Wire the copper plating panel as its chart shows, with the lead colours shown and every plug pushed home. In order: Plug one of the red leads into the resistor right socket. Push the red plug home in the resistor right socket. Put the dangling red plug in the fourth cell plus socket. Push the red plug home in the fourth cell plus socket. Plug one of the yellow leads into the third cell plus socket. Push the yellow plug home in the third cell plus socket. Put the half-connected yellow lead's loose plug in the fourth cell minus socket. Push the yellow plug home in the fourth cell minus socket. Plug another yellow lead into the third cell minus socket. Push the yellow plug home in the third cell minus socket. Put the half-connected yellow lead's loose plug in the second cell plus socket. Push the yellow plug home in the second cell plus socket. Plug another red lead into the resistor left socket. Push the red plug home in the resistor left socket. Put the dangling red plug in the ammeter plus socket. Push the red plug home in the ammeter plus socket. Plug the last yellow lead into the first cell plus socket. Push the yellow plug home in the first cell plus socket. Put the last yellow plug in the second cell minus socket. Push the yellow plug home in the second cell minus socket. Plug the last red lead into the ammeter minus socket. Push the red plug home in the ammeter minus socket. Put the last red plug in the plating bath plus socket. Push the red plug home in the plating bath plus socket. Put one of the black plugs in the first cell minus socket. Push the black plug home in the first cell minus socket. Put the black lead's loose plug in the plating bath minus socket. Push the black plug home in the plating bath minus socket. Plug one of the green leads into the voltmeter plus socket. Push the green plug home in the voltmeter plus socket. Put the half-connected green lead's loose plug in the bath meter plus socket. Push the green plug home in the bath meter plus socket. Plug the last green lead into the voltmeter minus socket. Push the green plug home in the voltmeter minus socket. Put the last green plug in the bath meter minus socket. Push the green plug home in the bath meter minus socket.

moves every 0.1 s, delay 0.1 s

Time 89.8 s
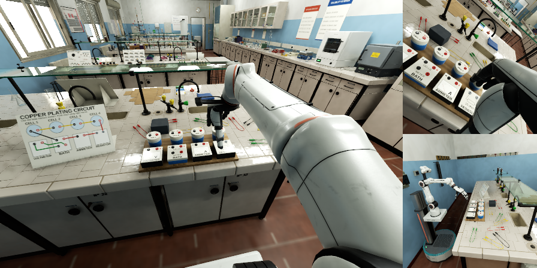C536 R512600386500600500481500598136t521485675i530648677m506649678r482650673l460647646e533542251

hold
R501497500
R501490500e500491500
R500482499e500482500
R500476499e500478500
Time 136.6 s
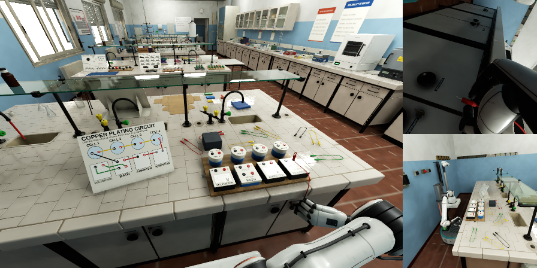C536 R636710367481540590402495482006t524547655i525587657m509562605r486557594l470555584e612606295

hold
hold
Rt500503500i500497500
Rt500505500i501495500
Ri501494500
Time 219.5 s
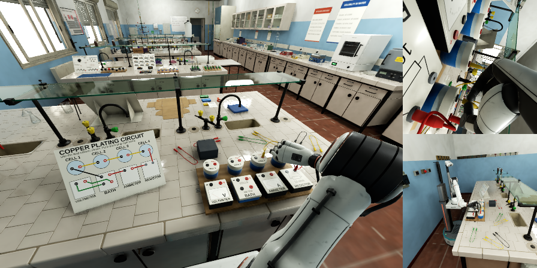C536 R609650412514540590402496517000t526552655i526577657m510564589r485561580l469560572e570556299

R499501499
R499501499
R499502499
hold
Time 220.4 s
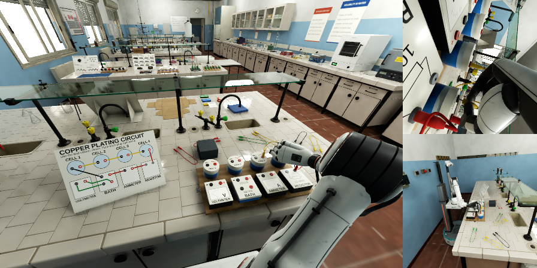C536 R609650413514541590402496517000t525552655i526577657m510564589r485561580l469560572e570556299

hold
R499500499
R500499499
hold
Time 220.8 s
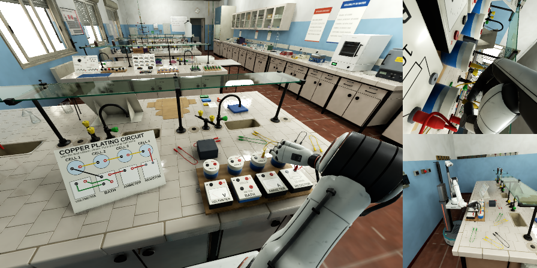C536 R609650412514541590402496517000t526552655i526577657m510564589r485561580l469560572e570556299

R499499499
R497498499t501508496i501493496r500501499
R498499499t501507496i501494496
R499501499t501505498i501497498
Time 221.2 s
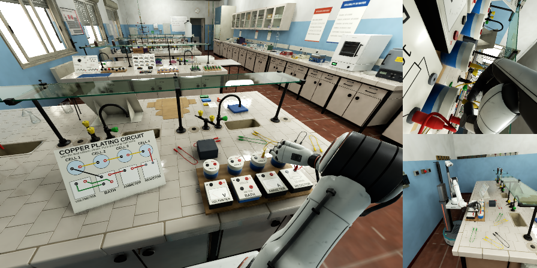C536 R608650412514541590402496517000t525552655i526577657m510564589r486561579l469560572e570556299

Rt501506497i501496497
Ri501494497
Rt501507497
R499499500t502508496i502493496
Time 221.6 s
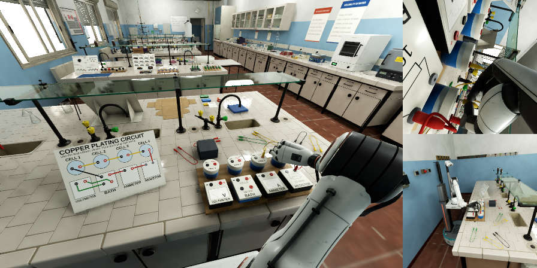C536 R608650412514541590402496517000t525552655i526578657m510564589r486561579l469560572e570556299

Rt502509496i502492496
R499499501t501507496i501493496
R500498501t501506497i500494497
R501499500
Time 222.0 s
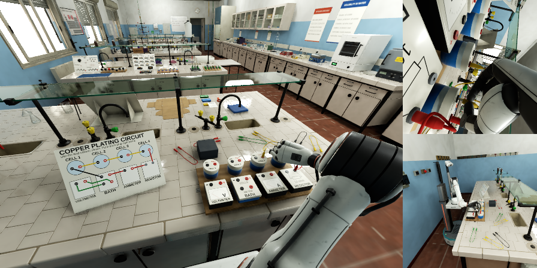C536 R609650413514541590402496517000t525552654i526578657m510564589r486561579l469560572e570556299

R501500499t501504498i501496498
R500501499
R499502499
Rt501506498i501495498
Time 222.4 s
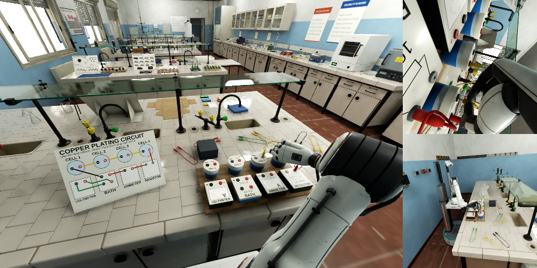C536 R609650413514541590402496517000t525552654i526578657m510564589r486561579l469560572e570556299

R499500498t501507497i501494497
R500498498i501493496
R501499498t501508496i501492495
R500498499t501505498i501494497
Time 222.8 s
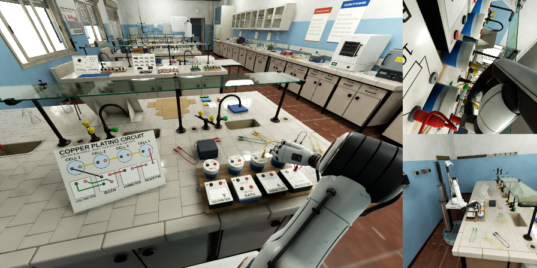C536 R609650412514541590402496517000t525552655i526578657m510564589r486561579l469560572e570556299

R499498498t501504498i501495498
R499499498t501505497i501494497
R499501498t501504498i501496498
R499502499m500500501r500500501
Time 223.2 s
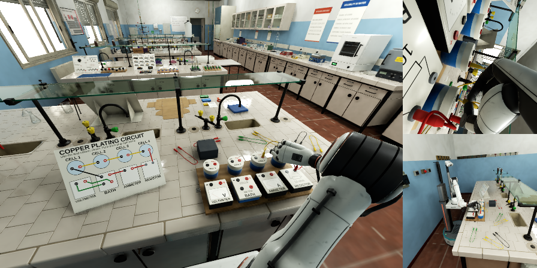C536 R609650412514541590402496517000t525552655i526578657m510564589r486561579l469560572e570556299

R499502499
Rt501505498i501495497
Rt501506497i501494496r500500499
R498500499t501507497i501493496m500500499
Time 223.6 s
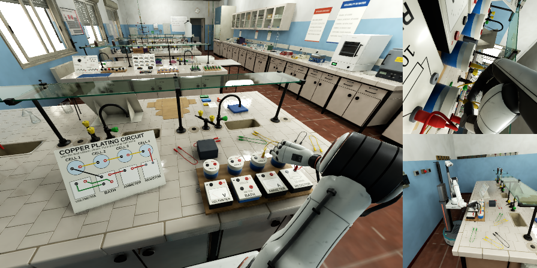C536 R609650412514541590402496517000t525552655i526578657m510564590r486561580l469560572e570556299

R499499499t501508497i501492496
R499500499t502509496i502491495
Rt501506498i501494497
R499501499t501505498i501495497
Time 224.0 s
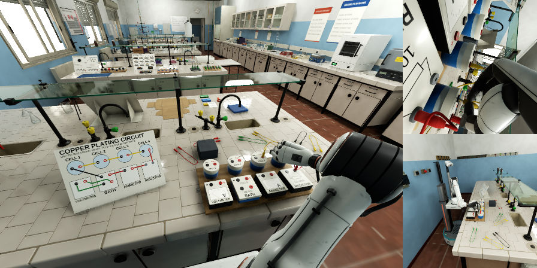C536 R609650412514541590402496517000t525552655i526578657m510564589r486561579l469560572e570556299

R499502500i501494497
R499502499t502507497i502493496
R498501499i502492496
R497499499t502508496i502491495
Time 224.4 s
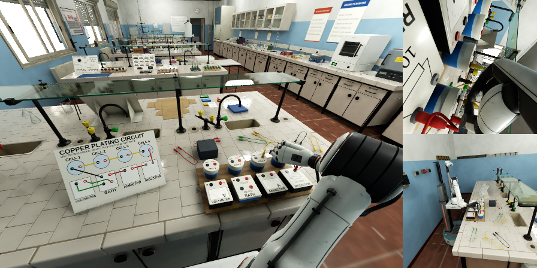C536 R609650412514541590402496517000t525553655i527578657m510564589r486561579l469560572e570556299

R499499500
R500500500
R500501499t502506497i501494496
R499502499t502507497i501493496
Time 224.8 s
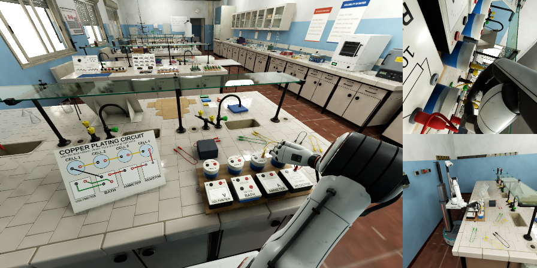C536 R609650412514541590402496517000t525552655i527578657m510564589r486561579l469560572e570556299

Ri501492496
R498501499t502508496i501491495
R498500500
hold
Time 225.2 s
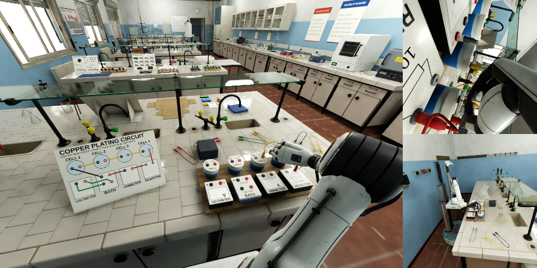C536 R608651412514541590402496517000t525552655i526578657m510564589r486561579l469560572e570556299

hold
R499501500
hold
R498502499
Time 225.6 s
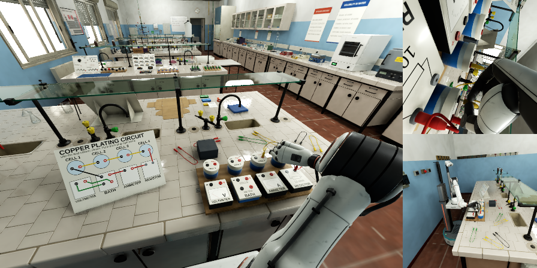C536 R609651412514541590402496517000t525552655i526578657m510564589r486561579l469560572e570556299

hold
R499502499499500499500
hold
hold
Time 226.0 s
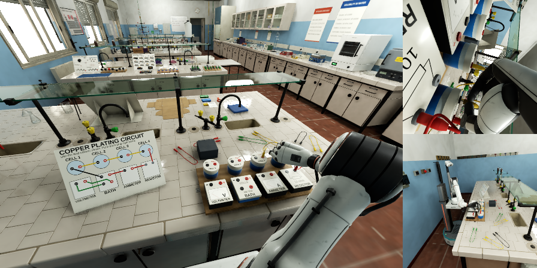C536 R608651412514542590402497517000t525552655i526578657m510564589r486561579l469560572e570556299

R499500500
R499501500
hold
R499502499499500500500
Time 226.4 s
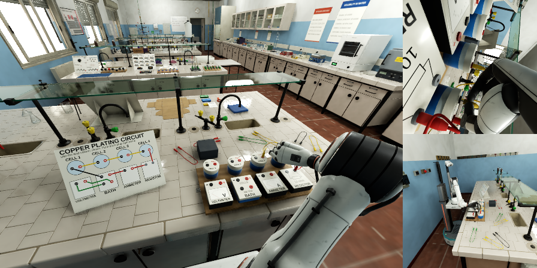C536 R608651412514542590402497517000t525552655i526578657m510564589r486561579l469560572e570556299

hold
hold
hold
hold
R499501500499500500500
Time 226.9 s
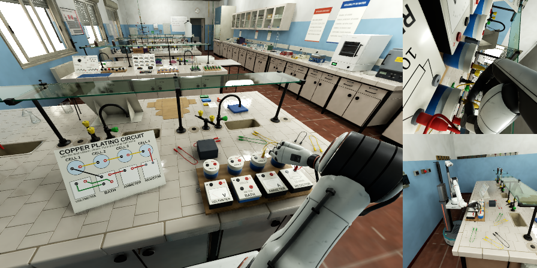C536 R608652412514542589402497517000t524552655i526578657m510564589r486561579l469560572e570556299

hold
hold
R499501499
R499499500t502507497i501494497
Rt501502499i501498499
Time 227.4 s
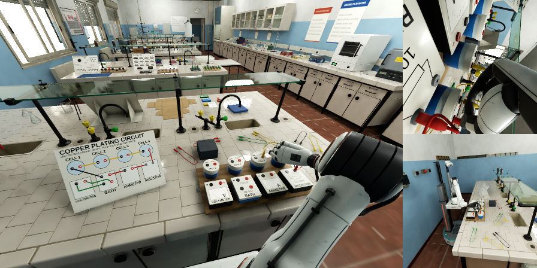C536 R608652412514543589402497517000t524552655i526578657m510564589r486561579l469560572e570556299

R499500499t500499500i500501500
Rt500498500
Rt500498500i499502500
Rt500497500i499503500
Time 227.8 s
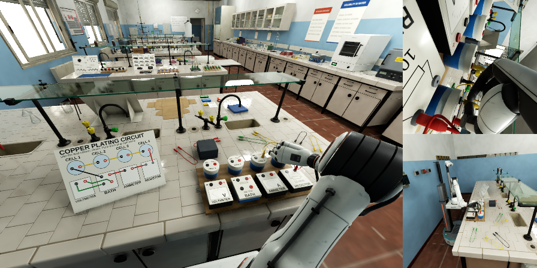C536 R608652412514543589402497517000t524551655i526579657m510564589r486561579l469560572e570556299

Ri500503500
Rt500499500i500504500m500499505r500498503l501498503
Rm500499508r500496505l500498505
Rt500501500m499499508r500498508l501497508
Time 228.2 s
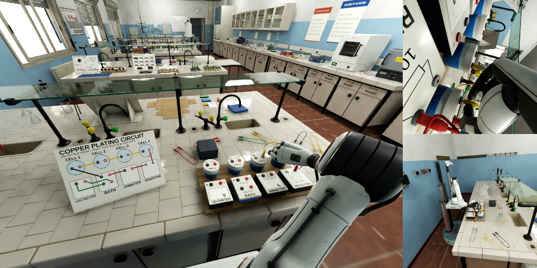C536 R608652412514543589402497517003t524549655i526584657m510562594r486559583l469558575e570556299

Rm499500509r500499505
Rm500500508r500500503l500500504
R500497499m500499505r500500503l501500502
R500490499m500500503r500500503l501500502
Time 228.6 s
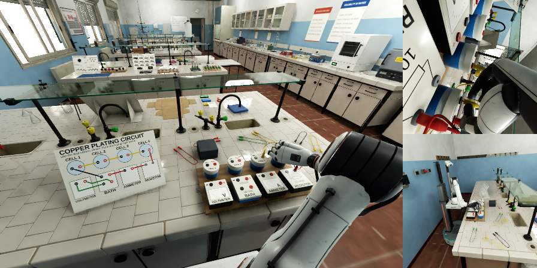C536 R608652412514543589402497517002t524549655i526584657m509562604r486558589l469556581e570556299

R499483498r500500503l501500502
R499480498r500500503l500500502
R499481498m500500501r500500503l500499502
R500488498
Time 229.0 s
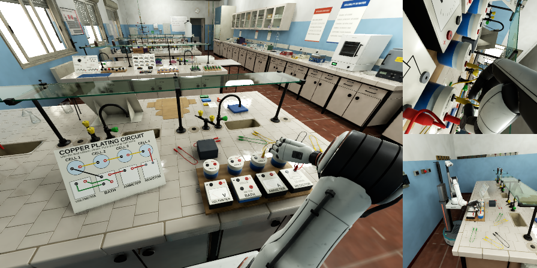C536 R609644412514543589402497517002t524549655i526584657m509562605r486557593l469556584e567554297

hold
R499499500
hold
hold
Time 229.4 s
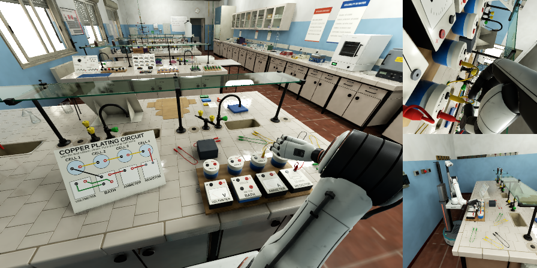C536 R609643412514543589402497517002t524549655i526584657m509562605r486557594l469555585e566553296

hold
Rt500505500i500495500
R500500500
Rt500504500i500495500
Rt500503500i501495500
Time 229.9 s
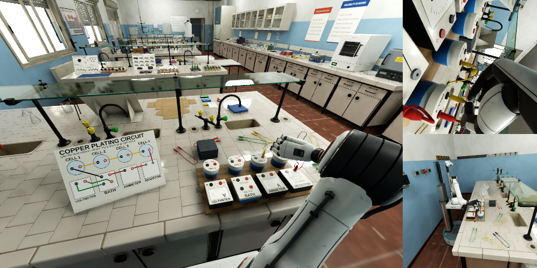C536 R609643412514543589402497517000t524554655i526580657m509562605r486557594l469555585e567554296

R499500499t500503500i501495500
R499502499t500503500i501495500
R499504499t500504500i500497500
R499505499t500502499i500497498m500500499l501500499
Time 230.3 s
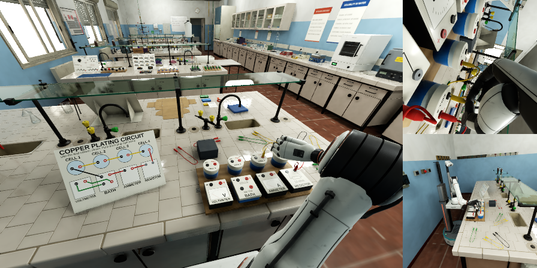C536 R609644412514543589402497517000t524557655i527575658m509562605r486557594l469555585e567554297

R499506499t501505497i501494496m500500496r500500497l501501497
R500508499t501508496i501491495m500499495r500500496l501501496
R500509500t501509495i502490495m500500495r500500496l501501496
R499510500t501509496m500500495r500500496l501501496
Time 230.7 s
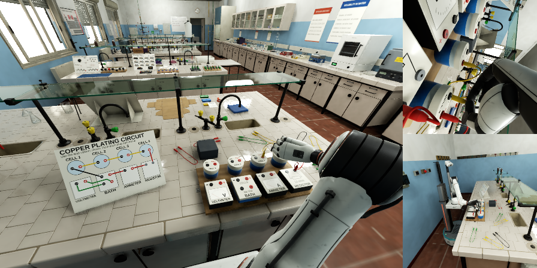C536 R609645412514543589402497517000t524558654i527575657m509561599r486557589l470556580e568554297

R499512499m500500496r500500496l501501497
R499513499m500500496r500501496l500501497
R500513500m500500496r499501496l500500497
R499515500m500500496r499501496l500501497
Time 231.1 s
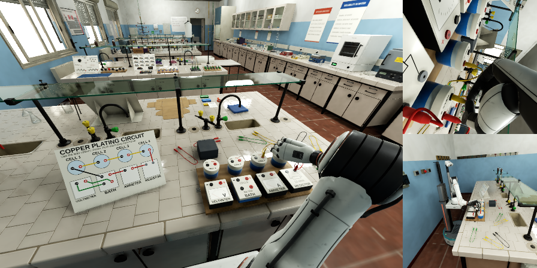C536 R609646412514542589402497517000t524558655i527575657m509562595r486558585l470557576e568555298

R500500501500500500500m500500496r499501496l500501497
Rm500501497r500501497l500501497
Rm500502498r500502497l500501498
Rm500502498
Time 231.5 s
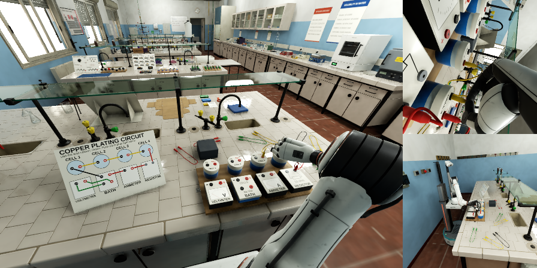C536 R609646412514543589402496517000t525558655i527575657m509563590r486559580l469559573e568554297

Rr499502499
hold
hold
R500499500
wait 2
Rt501508495i501491495
Rt500502497i500497497m500499505r500499502l501498503
Rt500494499i499507499m500496508r500498505l501498504
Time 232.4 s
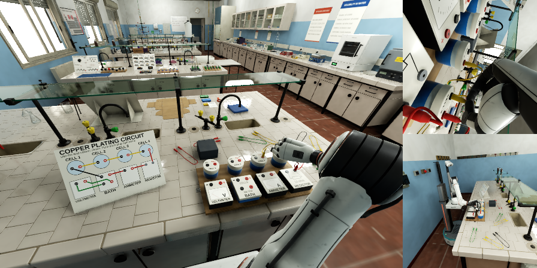C536 R609646412514542589402497517000t524557655i526575657m509564589r485561580l469559572e568554297

Rt500490500i499512500m499500510r500497512l501497510
R499499499t500490501i498512501m499500507l501498509
Ri499506501
Rm500500503r500500503
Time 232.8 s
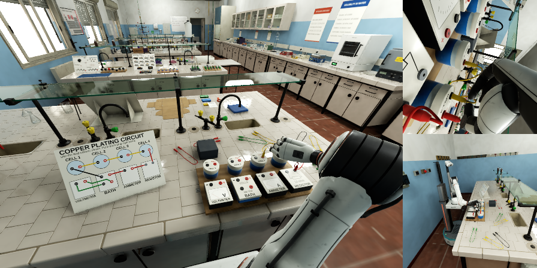C536 R609646412514542589402497517005t524548654i525587657m509562600r485557592l470556583e568554297

Rm500500503l500500501
R499499497m500500503
R498497492m500500503
R497495484l501500500
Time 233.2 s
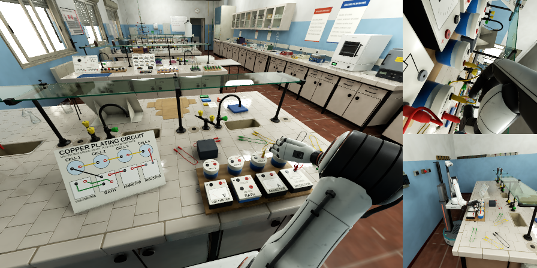C536 R609645411514542589402497517006t524547654i525587657m509561604r486557594l469555584e567554296

R496493474
R494488466500499499500
R491476459500497497500
R491465462500495492500
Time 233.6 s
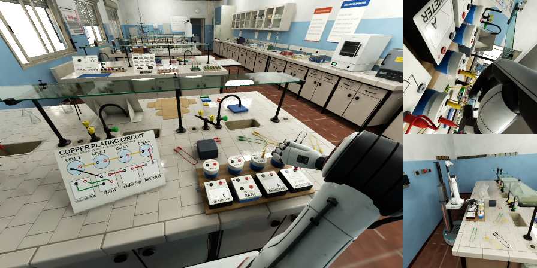C536 R606639397514541590401499516006t524547654i525587657m509561605r486557594l470555584e561548288

R494460485500489484500
R498462511499485477500
R501466526499483474500
R501469529501483473500
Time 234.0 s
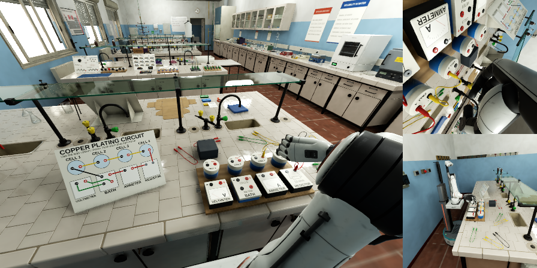C536 R605621399507537593406534493006t524547654i525587657m509561605r486557594l470555584e553545284

R502475529502483472500
R502479529503483471500
R502487528504483472500
R503496528504482473500
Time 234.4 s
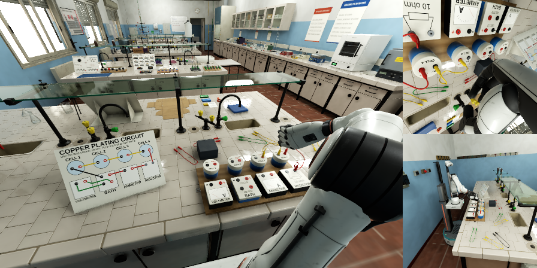C536 R606614411497532595430567476006t524547654i525587657m509561605r486557594l470555584e554546289

R503504529505481473500
R503508529505481474500
R503509528504481474500
R503509528504481474500
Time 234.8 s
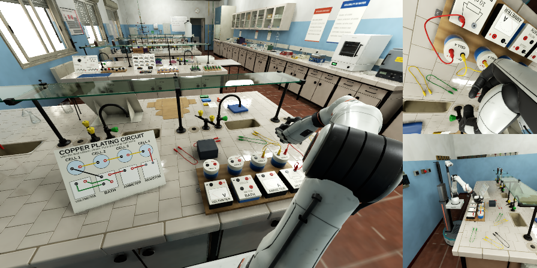C536 R606617424480530593472589465006t524547654i525587657m509561605r486557594l470555584e557550297

R503510528504480475500
R503510528504479475500
R503509529503479475500
R502508529503479475500
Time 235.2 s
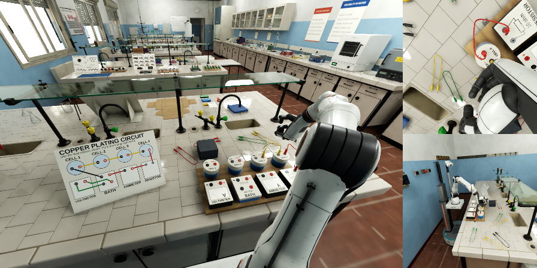C536 R607623438460538584525592470006t524547654i525587657m509561605r486557594l470555584e560555306

R502508529503479475500
R502508528502479475500
R502508529502479476500
R501508529502479476500
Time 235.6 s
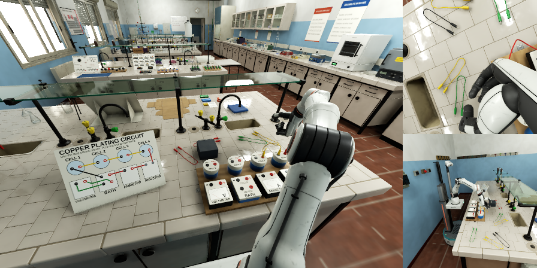C536 R607627449450550571560579486006t524547654i525587657m509561605r486557594l470555584e561562316

R501509529502479476500
R500510529502478475500
R500514529501479475500
R500518528501480476500
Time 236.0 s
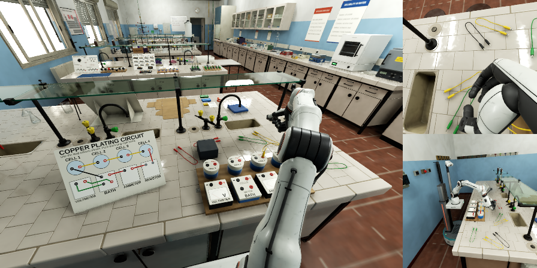C536 R607633461450568553585551513006t524547654i525587657m509561605r486557594l470555584e562571326

R500527528502480477500
R499534527502481478500
R498539526502482478500
R498540525503482478500
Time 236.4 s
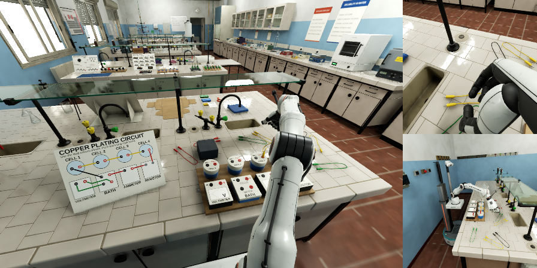C536 R608648473462583540588521542006t524547654i525587657m509561605r486557594l470555584e562581335

R498540523502483479500
R498537521502484481500
R498530517502487484500
R499525513502490487500
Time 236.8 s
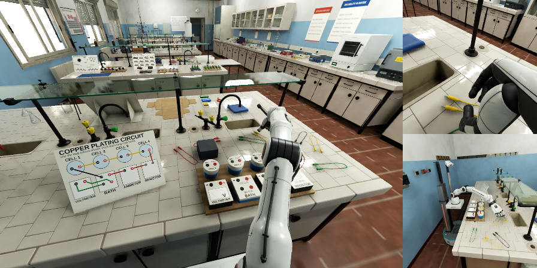C536 R608665482478592533577496564006t524547654i525587657m509561605r486557594l470555584e561591341

R499519510502492490500
R499515506502495493500
R499507502502498496500
hold
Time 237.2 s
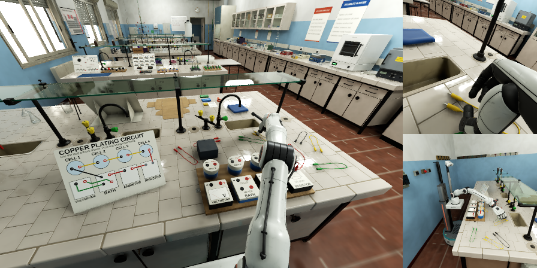C536 R608671486485593533570486570006t524547654i525587657m509561605r486557594l470555584e561595343

R500498499
R500499499500500500500
hold
hold
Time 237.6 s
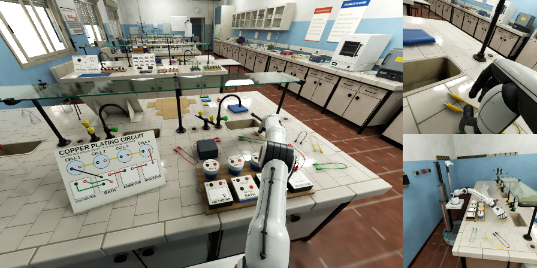C536 R608671486485593533570486570006t524547654i525587657m509561605r486557594l470555584e561596343

hold
hold
R500498498
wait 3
R494507504500501500500
R489516509
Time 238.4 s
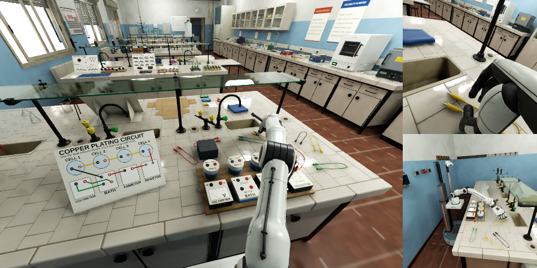C536 R607672487486593533570486570006t524547654i525587657m509561605r486557594l470555584e560596344

R487521510500501500500
R489518508501502500500
R492512505
R494508503
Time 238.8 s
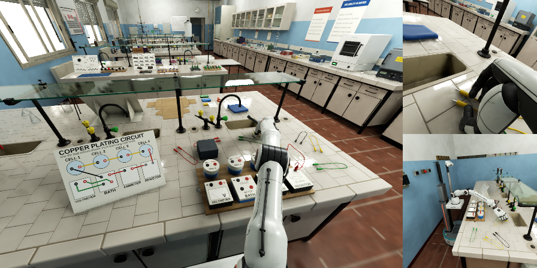C536 R603680490486593533571486569006t524547654i525587657m509561605r486557594l470555584e559603347

R497504501
hold
Ri500499500
hold
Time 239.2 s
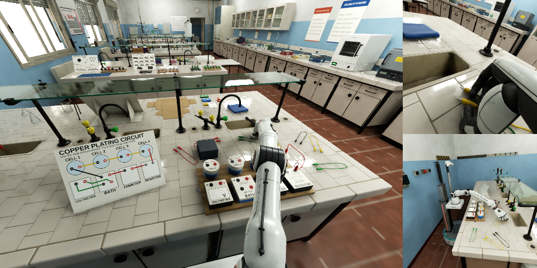C536 R602681491486593534571486569006t524547654i525587657m509561605r486557594l470555584e558604347

hold
hold
hold
Rt500502500i500497500
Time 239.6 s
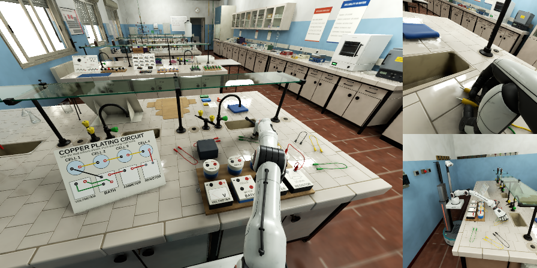C536 R602682491486593534571486569006t524547654i525586657m509561605r486557594l470555584e558604347

Rt500505500i501495500
hold
Rt500504500i500495500
Rt500503500i500495500
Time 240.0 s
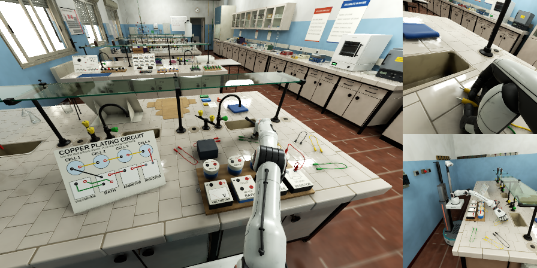C536 R602682491486593534571486569000t525551654i526581657m509562605r486557594l470555584e558604347

Ri500495500
Rt500499500i500500499
Rt500502499i500497498r500500499l500500499
R500500498i501497498m500500497r500500497l500501497
